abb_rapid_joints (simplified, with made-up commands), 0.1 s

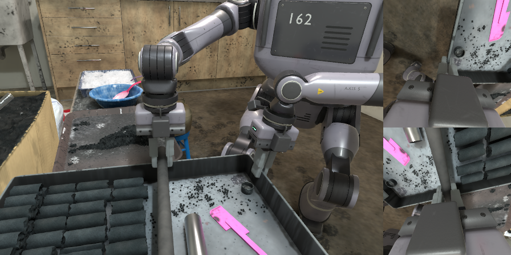R joints 68 22 -58 58 60 -98 -6, 574 -226 92, -1 0 -100, 56 -83 -1, 21. L joints 71 6 -89 82 67 -78 116, 439 -39 45, 10 -13 -99, 63 -76 16, 5. Torso joints 74. Camera 967 39 402, -80 -40 -44, -46 89 3
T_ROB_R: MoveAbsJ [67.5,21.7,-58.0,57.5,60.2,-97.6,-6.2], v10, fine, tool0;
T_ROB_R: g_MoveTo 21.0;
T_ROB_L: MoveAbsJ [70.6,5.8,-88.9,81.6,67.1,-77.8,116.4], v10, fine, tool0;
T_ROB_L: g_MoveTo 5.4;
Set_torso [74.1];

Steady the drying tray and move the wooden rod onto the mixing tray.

T_ROB_R: MoveAbsJ [63.8,29.7,-56.1,67.6,61.9,-98.8,-6.4], v500, fine, tool0;
T_ROB_R: g_MoveTo 0.0;
T_ROB_L: MoveAbsJ [70.6,5.6,-88.9,81.3,67.3,-78.0,116.2], v20, fine, tool0;
T_ROB_L: g_MoveTo 0.1;
